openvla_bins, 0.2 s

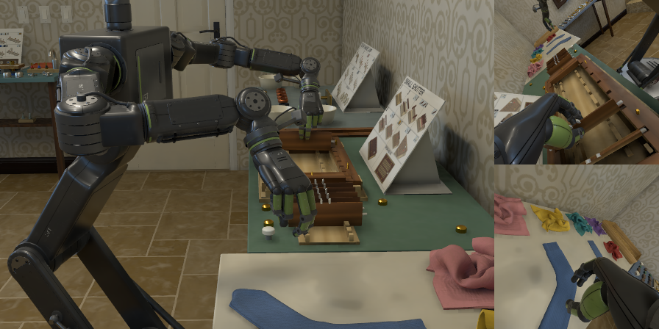R 81 107 1098, 2 95 30, 57 23 -79, 32, tips 15 24 124, 24 70 125, 6 70 125, -10 40 67, -21 39 59. L 185 -96 1978, -2 95 31, 2 -31 95, 4, tips 15 -38 124, 24 -58 125, 6 -58 125, -10 -43 56, -22 -42 50. Base. Camera 588, -2 -95 -30

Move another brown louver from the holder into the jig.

128 128 128 128 128 128 85 128 128 128 128 128 128 128 128 128 128 128 128 128 128 128 129 131 129 128 128 128 0 128 128 128 128 128 128 128 128 128 128 128 128 128 128 128 128 128 128
